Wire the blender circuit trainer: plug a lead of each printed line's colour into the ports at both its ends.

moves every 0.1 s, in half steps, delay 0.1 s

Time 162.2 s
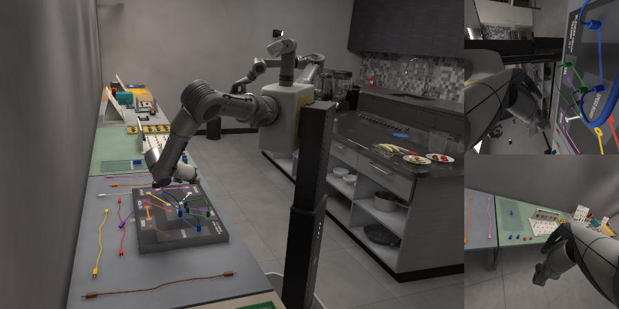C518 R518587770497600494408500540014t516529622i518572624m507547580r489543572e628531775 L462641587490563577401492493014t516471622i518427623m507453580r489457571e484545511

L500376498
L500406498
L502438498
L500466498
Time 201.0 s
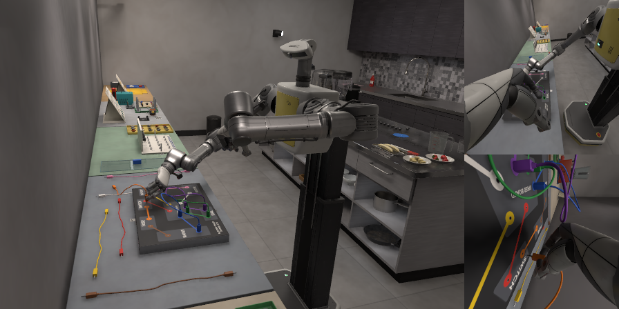C518 R417668597425560473532498405000t518539622i519562623m507549567r489547559e490633708 L515588519536589528560500420014t516471622i518427623m507453580r489457571e594550486

R500506498492500501500t502516493
R500510498492500501500t502516493
R502508500t502516494
R504506503t502516494
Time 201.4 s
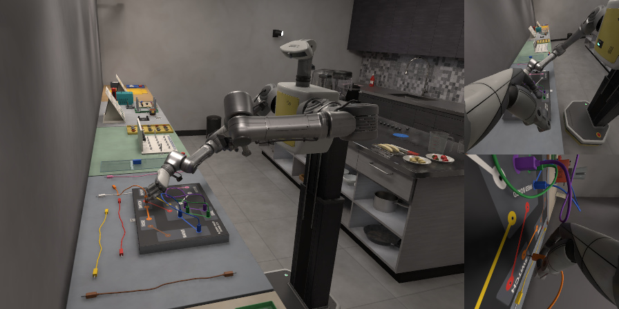C518 R417670596425559471532494405000t518539622i519562623m507549568r489547560e492634708 L515588519536589528560500420014t516471622i518427623m507453580r489457571e594550486

R502506502t502516493
R502508502t502516493
R502506502t502516493
R501504504t502516493
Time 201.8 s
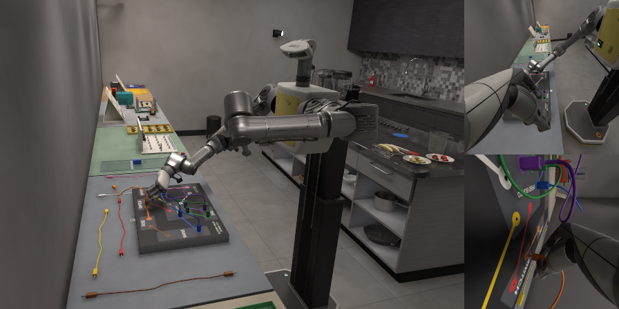C518 R417672596425559471532494405000t518539622i519562623m507549568r489547560e492635707 L515588519536589528560500420014t516471622i518427623m507453580r489457571e594550486

R502504502t502516494
R502504502t502516494
Rt502517493i504484491
Rt502521491i504481489
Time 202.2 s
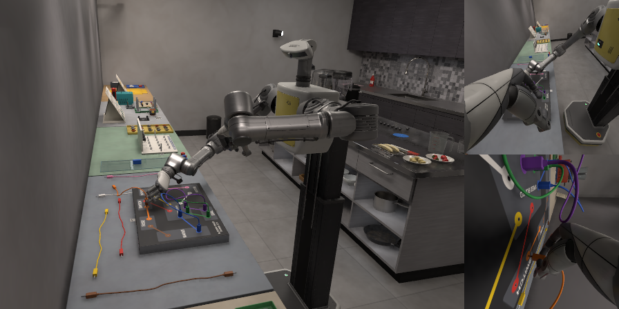C518 R417673596424559471532494405000t518539622i519562623m507549568r489547560e493635707 L515588520536589528560500420014t516471622i518427623m507453580r489457571e594550486

Rt503524489i503478486
Rt504527486i497475483
Rt504529485i503472481
Rt505533482i507470478
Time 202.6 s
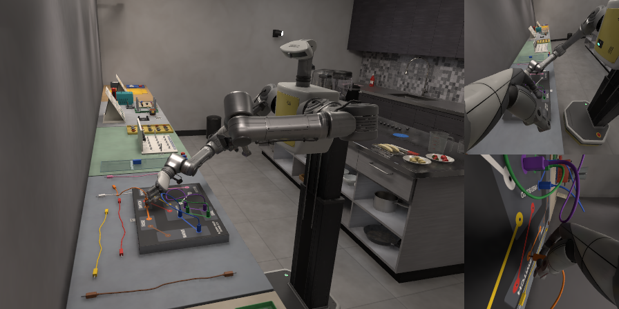C518 R417673596425559471532494405000t518539622i519562623m507549568r489547560e493636707 L515588519536589528560500420014t516471622i518427623m507453580r489457571e594550486

R500504502t505533482
R498514502t504530484i506472481
R497522504t504526487i505475484m500500499
R495526505t504529485i506473482
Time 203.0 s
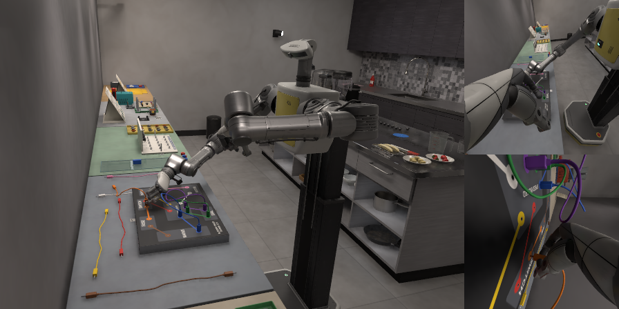C518 R416674596424559471532494405000t518539622i519562623m507549568r489547560e493636707 L515588519536589528560500420014t516471622i518427623m507453580r489457571e594550486

R495526505t505532482i507471479
R495528505t505533482i507470478m500500501
R495528505t504532482m500500501
Rt504532483
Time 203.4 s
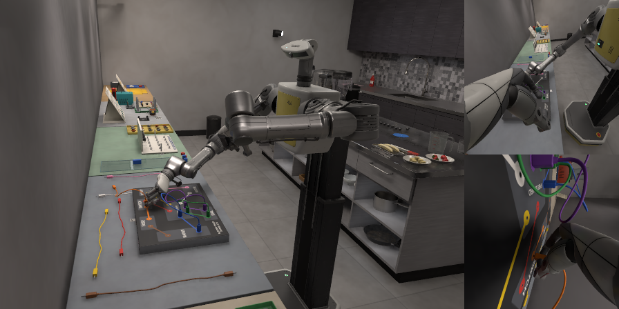C518 R416676596424558470532494406000t518540621i519563623m507549567r489547560e493636706 L515587520536589527560500420014t516471622i518427623m507453580r489457571e594550486

Rt504532483
Rt504532484
Rt504532484
R497512506t504531484
R499502506t504531484
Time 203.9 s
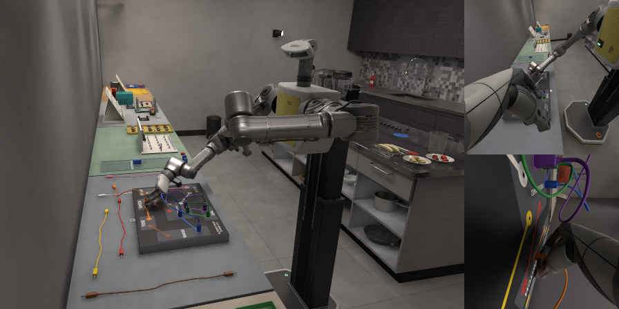C518 R416677596424558470532494406000t518540621i519563623m507549568r489547560e493636706 L515588520536589528560500420014t516471622i518427623m507453580r489457571e593551486

R501496506t504531483
R501494506t504531483
Rt504531483
R501498504t504531483
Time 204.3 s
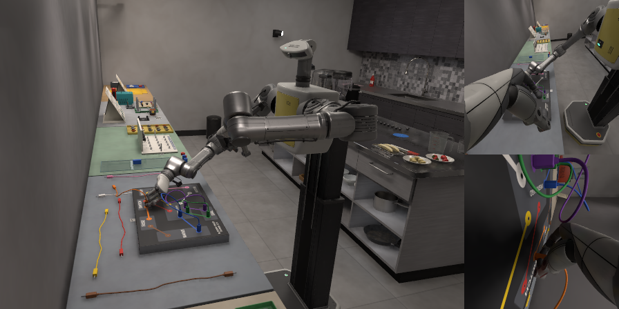C518 R416677596425559471532494405000t518540621i519563623m507549568r489547560e493636707 L514588519536589528560500420014t516471622i518427623m507453580r489457571e594551486

R501500504t504531483
Rt504531483
Rt504531483
Rt504531483
Rt503528485i506471481
Rt501513495i503486493
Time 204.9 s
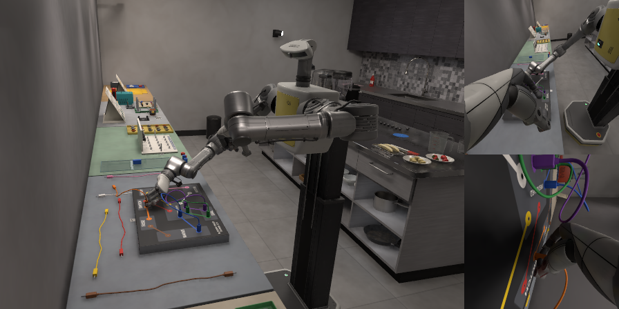C518 R416676596425559471532494405000t518540621i519563623m507549568r489547560e493636707 L515588519536589528560500420014t516471622i518427623m507453580r489457571e594550486

Rt500499500i500499500
Ri500501500
Rt500499500i499501500
R499502504t500499500
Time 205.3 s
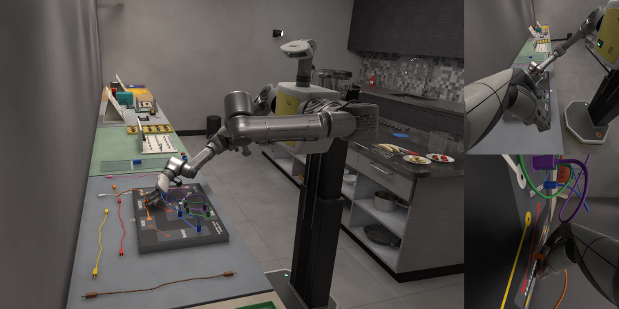C518 R416676597425559471532494405002t518539622i519565624m507549568r489547560e493636707 L515588519536589528560500420014t516471622i518427623m507453580r489457571e594550486

Rt500498500i500501500
Rt499494500i499504499m500499502r500499502
Rt499491500i499509499m500499506r500498505
Rt498490500i498511499m500498508r500499506
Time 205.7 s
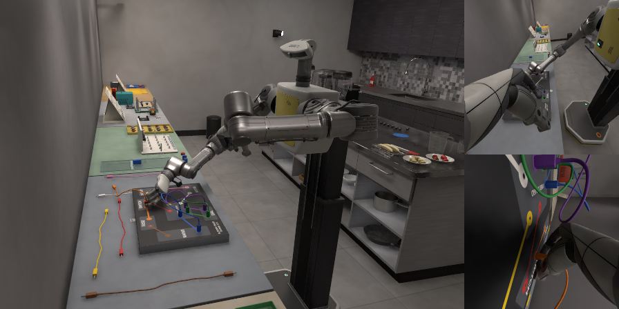C518 R416677597425559471532494405007t517535622i518568623m507548569r489546561e493636707 L515588519536589528560500420014t516471622i518427623m507453580r489457571e594550486

Ri499506500m500499508r500499506
Rm500500506r500499506
Ri500499501m500500504r500499505
Rr500499504
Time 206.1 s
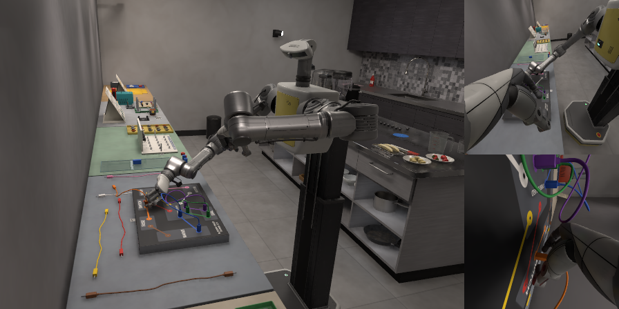C518 R416677597425559471532494405018t516527622i517576623m507547578r489544568e493636707 L515588519536589528560500420014t516471622i518427623m507453580r489457571e594550486

hold
Rm500500501
hold
R513490506
R528476513
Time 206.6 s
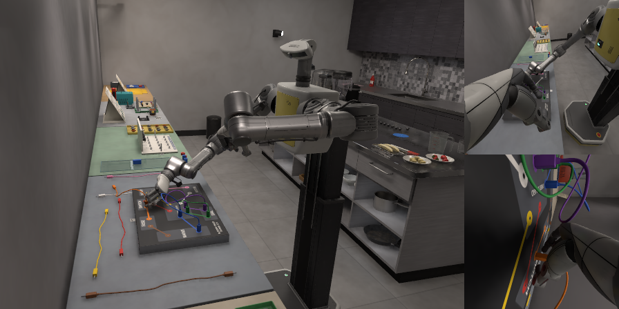C518 R416677597425559471532494405018t516527622i517576624m507547580r489543571e493636707 L515588519536589528560500420014t516471622i518427623m507453580r489457571e594550486

R543456518
R553438524
R545416518e504496533
R528398513e484480523
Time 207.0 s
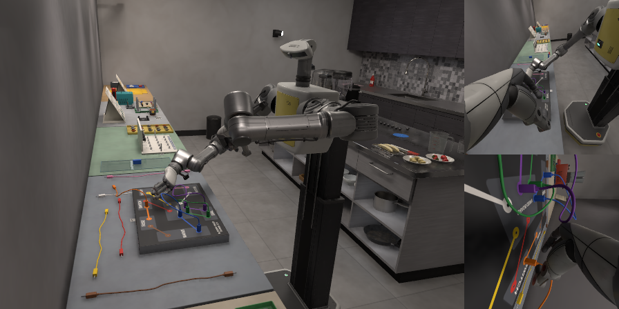C518 R425667600424559471532494405018t516527622i517576624m507547580r489543571e496638713 L515588520536589528560500420014t516471622i518427623m507453580r489457571e594550486

R513384506e465462514
R506380503
R504386503
R506396503
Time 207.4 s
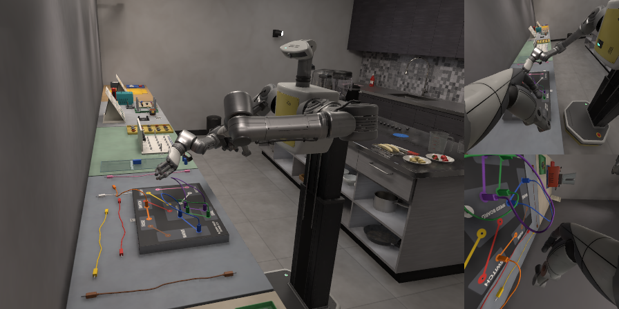C518 R428643601424559471532494405018t516527622i517576624m507547580r489543571e491631718 L515588519536589528560500420014t516471622i518427623m507453580r489457571e594551486

R503418505
R504440503
R502466502
R502484502
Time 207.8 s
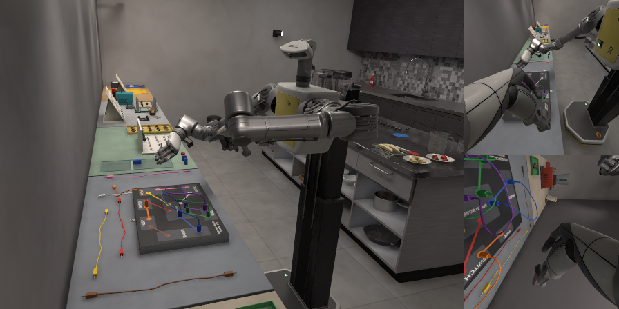C518 R429627602424559471532494405018t516527622i517576624m507547580r489543571e485623718 L515588520536589528560500420014t516471622i518427623m507453580r489457571e594550486

hold
hold
hold
B501499502
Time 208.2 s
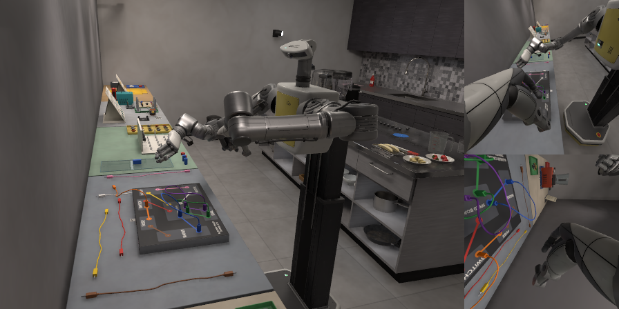C518 R429627602425559471532494405018t516527622i517576624m507547580r489543571e484622718 L515588519536589528560500420014t516471622i518427623m507453580r489457571e594550486

B506491513
B514478531
B523466548
B529459558
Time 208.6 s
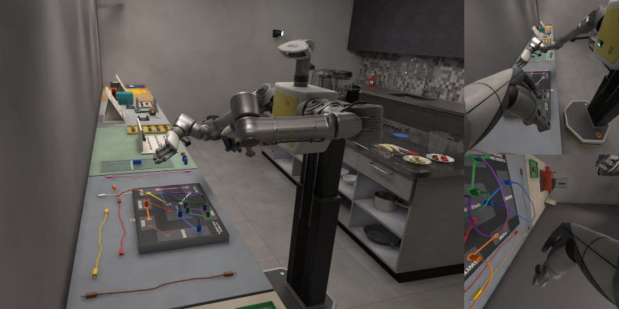C518 R427626595426559467538495408018t516527622i517576624m507547580r489543571e477622717 L518588518534589530565501424014t516471622i518427623m507453580r489457571e597551489

B530458560
B527461556
B522469545
B513481528
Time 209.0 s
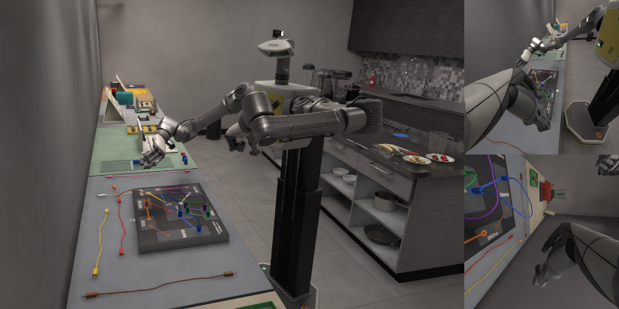C518 R418627581433559454553494415018t516527622i517576624m507547580r489543571e449622707 L520588520529589535577500436014t516471622i518427623m507453580r489457571e606551503

hold
hold
R506496501
hold
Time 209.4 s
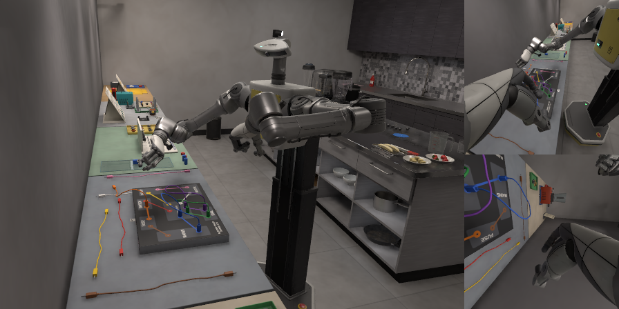C518 R419626577435559452555494417018t516527622i517576624m507547580r489543571e442622704 L524587520528589536579500438014t516471622i518427623m507453580r489457571e609550508

hold
hold
hold
hold
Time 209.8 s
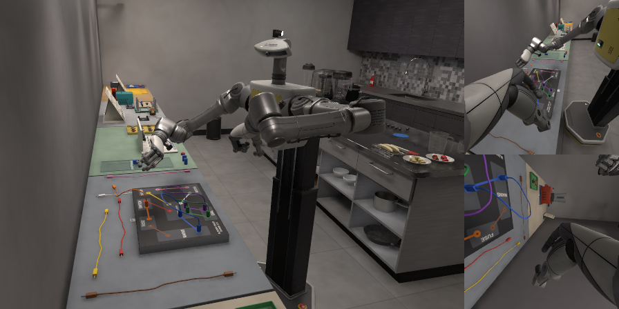C518 R418627577435559453555494417018t516527622i517576624m507547580r489543571e442622704 L522588520528589536579500438014t516471622i518427623m507453580r489457571e608551507

hold
hold
hold
R490506508501502496500
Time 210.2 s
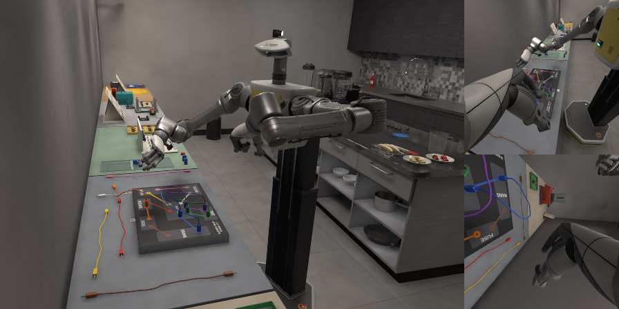C518 R419627577435559452555494417018t516527622i517576624m507547580r489543571e442622704 L523588519528589536579500438014t516471622i518427623m507453580r489457571e608550507

R465524526505510485500
R429550556508524469500
R393576595509540449500
R368592635508554432500e498480569
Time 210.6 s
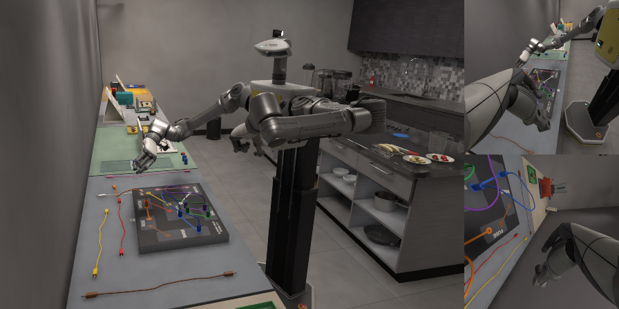C518 R408635585440571463544490411018t516527622i517576624m507547580r489543571e442621707 L523588519528589536579500438014t516471622i518427623m507453580r489457571e608550507

R351596672506566420500e497468583
R351586705500578413500e500462589
R362564725490588411500e506458592
R376534734481592413500e510454591
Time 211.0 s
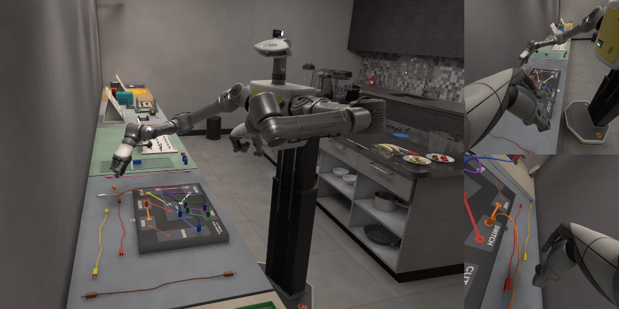C518 R379656623480597485485482403018t516527622i517576624m507547580r489543571e442616725 L523588520528589536579500438014t516471622i518427623m507453580r489457571e608550507

R394504727471592422500e511452583
R411478710468586431500e513450574
R426460682465576445500e511452561
R443454646469562458500e510456546
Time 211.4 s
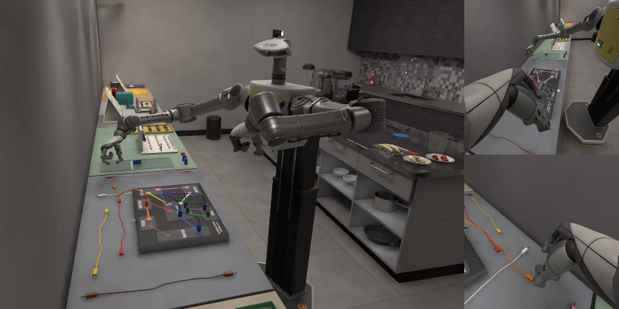C518 R357654673521589459418493444018t516527622i517576624m507547580r489543571e445603747 L523587520528589536579500439014t516471622i518427623m507453580r489457571e609550507

R462458607475546471500e506468532
R478470565485528483500e505480517
R493486527493512493500
hold
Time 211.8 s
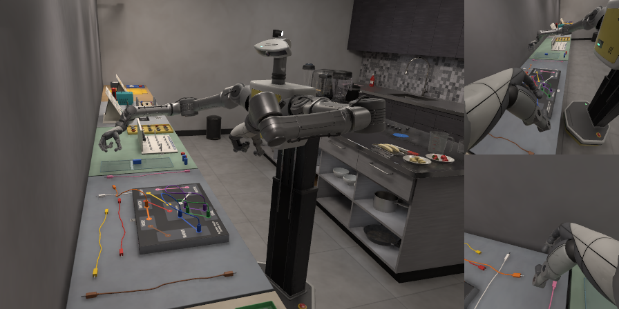C518 R351648688522579442406500465018t516527622i517576624m507547580r489543571e447598753 L523588520528589536579500439014t516471622i518427623m507453580r489457571e608550507

R502498498
hold
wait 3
R504498499
hold
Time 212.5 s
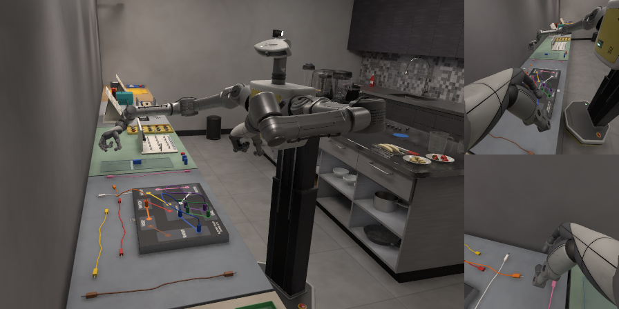C518 R351647688522579442406500465018t516527622i517576624m507547580r489543571e447598753 L523588520528589536579500438014t516471622i518427623m507453580r489457571e608551507

hold
hold
R519484497500498498500t500502501i500497500 L502508488500490500500t500501500
R540466495501494496500t500503500i501496499 L499520473502478498500
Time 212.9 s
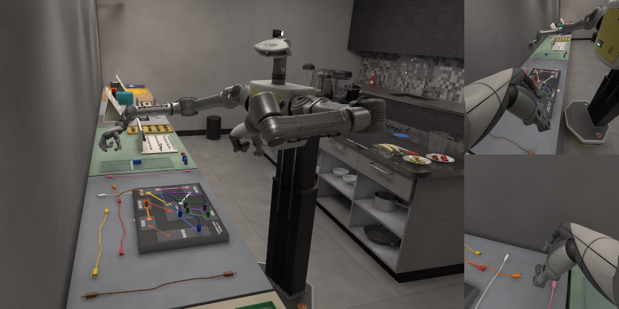C518 R351647687522579442406501465018t516527622i517576624m507547580r489543571e447598753 L523588520528589536579500439014t516471622i518427623m507453580r489457571e608551507

R563444491503488494500t501510498i502489496m500500497r500500498 L498536455504464499500
R581428488503484492500t500501500i500499500m500501500r500501500 L497550438504454499500
R594418485504480491500m500500501r500500501 L497556428506446499500
R601414482504478487500i499504502r500500501 L497558426506440499500
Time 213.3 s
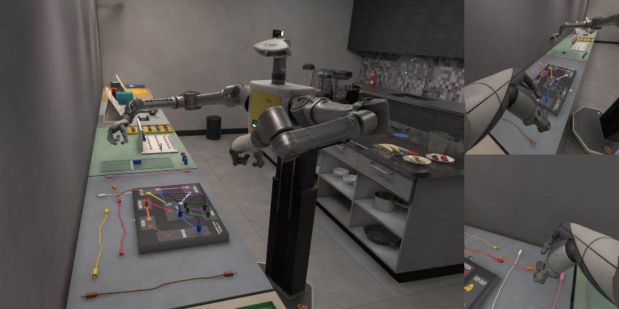C518 R365635685530579447410505457010t517532621i518570622m507547579r489544571e451590762 L521596509518587545593500463015t516472622i518427623m507453580r489457571e612551508

R603412482505476485500 L496556430506438499500
R602410484505476485500e514426525 L496556432506436499500
R601412484507474485500 L495554436506438501500
R602410484506474487500 L495552438506438503500
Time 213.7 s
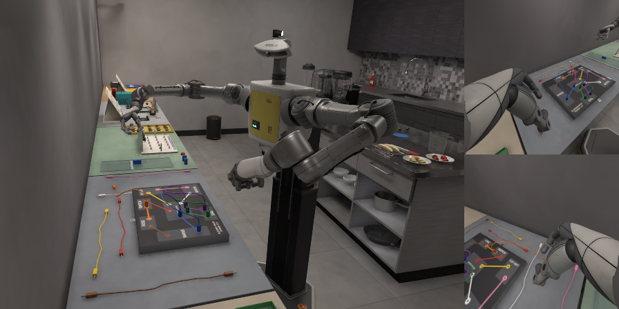C518 R390615681547577458421517442014t516529622i518572624m507547581r489544571e457571771 L518610493493584554599500512015t516472622i518427623m507453580r489457571e619553511

R605410482506476487500 L497552436504436503500
R604412484506476487500 L497554436504436503500
R598416485506478487500 L497556436505436505500
R588422485506482489500 L495558436505436505500
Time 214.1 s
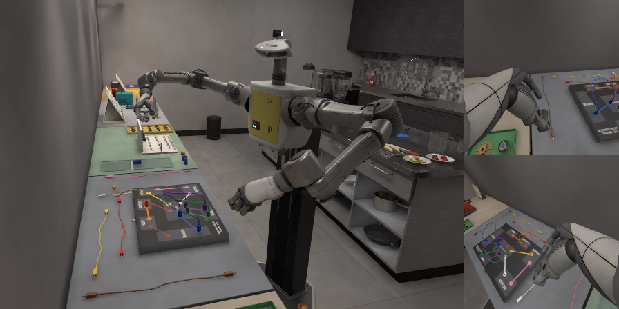C518 R409599678558575469431525432014t516529622i518572624m507547581r489543571e460560773 L517619481471582550587500550015t516472622i518427623m507453580r489457571e622553512

R571438488505486493500 L493558436503440505500
R550456493503490494500 L493554440503446505500
R527476499501494496500 L494544452501458504500
L495528469500470502500
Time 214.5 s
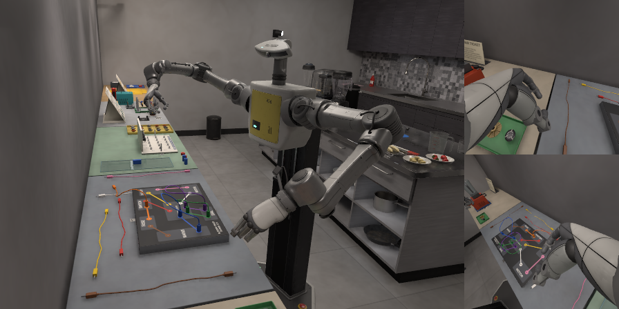C518 R423588676564574477438531427014t516529622i518572624m507547581r489543571e463550774 L514631467451579538560500580015t516472622i518427623m507453580r489457571e623558511

L498512487500484502500
hold
L502498502498498500500
hold
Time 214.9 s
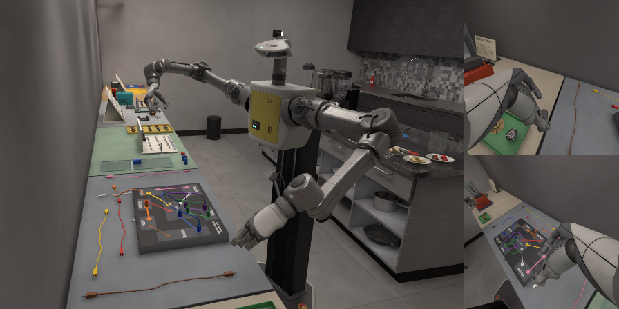C518 R423588676564573477439531427014t516529622i518572624m507547581r489544571e463549773 L514634464446578533552500585015t516472622i518427623m507453580r489457571e623561511

L502500502
hold
L502498502
L502496502
R503498507
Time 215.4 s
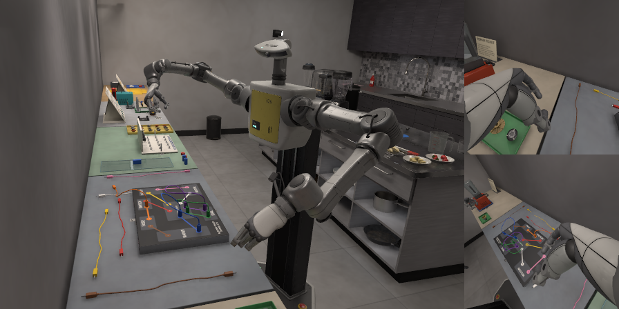C518 R423588676564573477439531427014t516529622i518572624m507547581r489544571e463550773 L514634464447578532552500586015t516472622i518427623m507453580r489457571e622561511

hold
R501500504 L502498502
hold
hold
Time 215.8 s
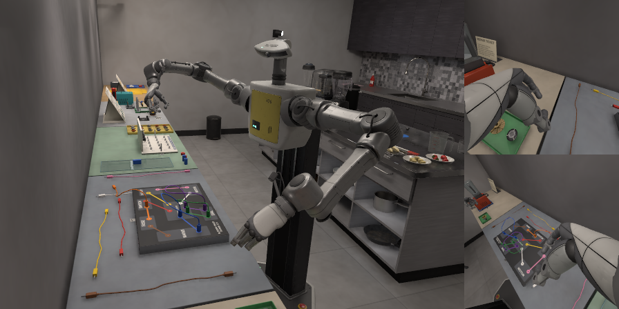C518 R423588677564573477439531427014t516529622i518572624m507547581r489543571e464549774 L514634464447578532552500586015t516472622i518427623m507453580r489457571e622561511

B500498497
R504498503 B501492489
B502484478
B503474466
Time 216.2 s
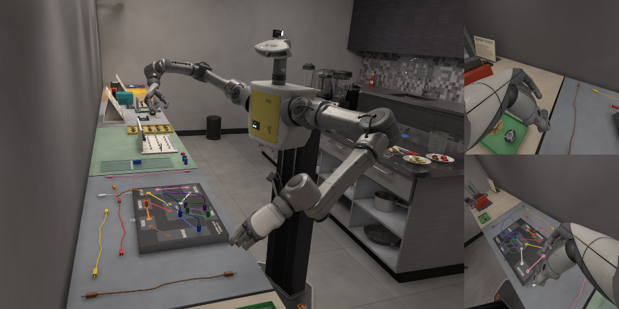C518 R423587679564573477438531428014t516529622i518572624m507547581r489544571e464549776 L511634465447578533553500585015t516472622i518427623m507453580r489457571e620561511

B503466455
B504459445
B504453437
B504447430
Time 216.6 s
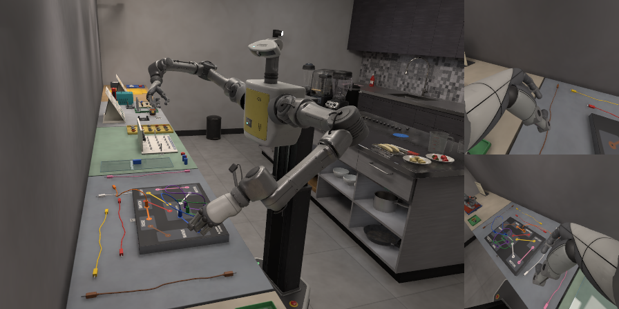C518 R417588709561573469430531436014t516529622i518572624m507547581r489544571e472549799 L478634485452578539563500578015t516472622i518427623m507453580r489457571e592560517

B503444425
B503442421
B503442421
B504442422
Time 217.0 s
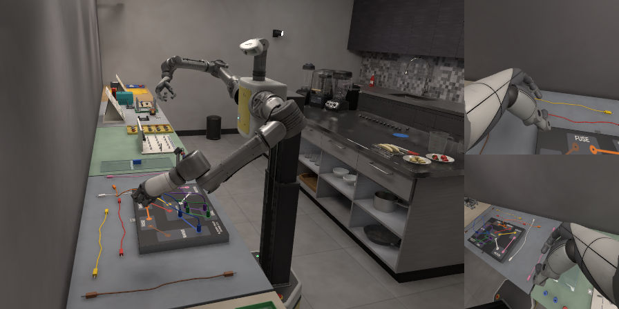C518 R418588760552573456417531453014t516529622i518572624m507547581r489544571e491549837 L429634529461578549578500562015t516472622i518427623m507453580r489457571e548561535

B504443423
B504447428
B503452434
B503457442
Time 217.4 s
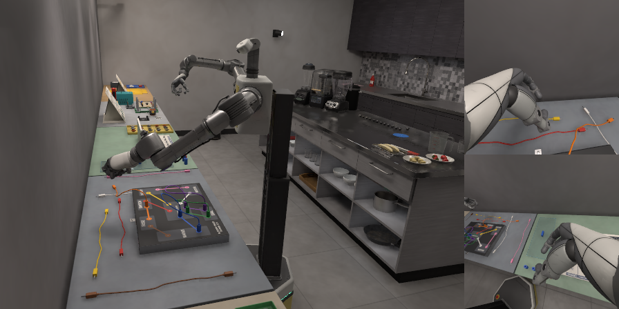C518 R431588812541573445409531473014t516529622i518572624m507547581r489544571e519549870 L390634585473579556590500543015t516472622i518427623m507453580r489457571e507561563

B503464452
B503472462
B502481473
B501490486
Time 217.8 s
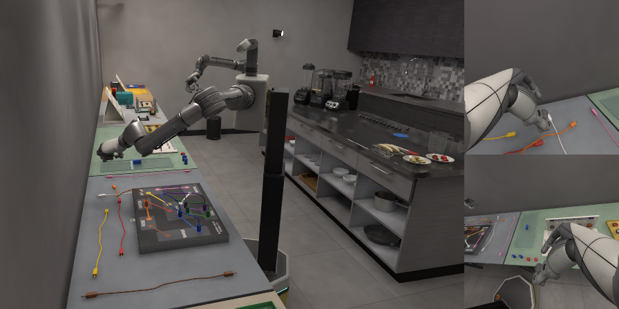C518 R447588844532573440406531486014t516529622i518572624m507547581r489543571e542549888 L372633625482579559596500529015t516472622i518427623m507453580r489457571e484560587

hold
hold
hold
hold
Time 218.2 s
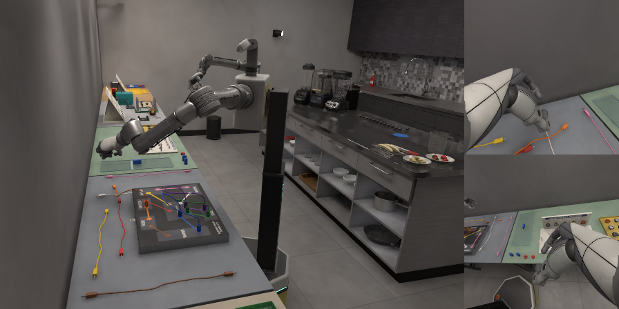C518 R449588848531573439406531489014t516529622i518572624m507547581r489544571e546549891 L369634631483578560596500527015t516472622i518427623m507453580r489457571e481561591

hold
hold
hold
hold
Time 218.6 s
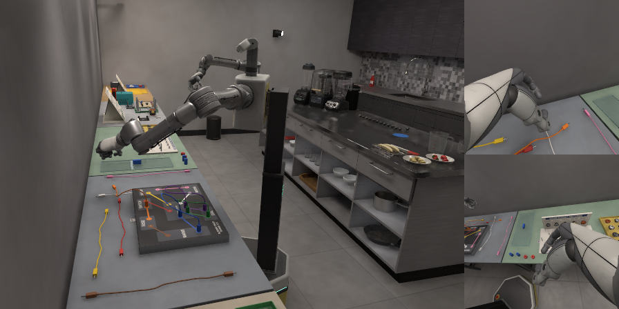C518 R449588849531573439406531489014t516529622i518572624m507547581r489543571e546549891 L369634631483578560596500527015t516472622i518427623m507453580r489457571e481561591

hold
L500512510
L498528522
L494548535
